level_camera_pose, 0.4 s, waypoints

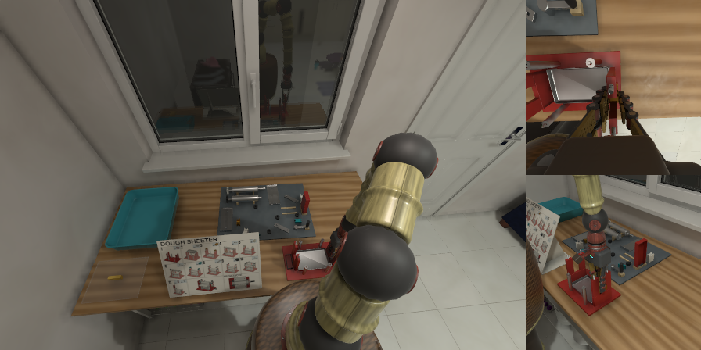R 335 988 398, -1 100 0, 100 1 9, 19. Base. Camera 1089, 0 74 67, 100 0 0
R584747349499600500600501509019 B500500500

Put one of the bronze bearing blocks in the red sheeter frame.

R584750349499600500600501509000
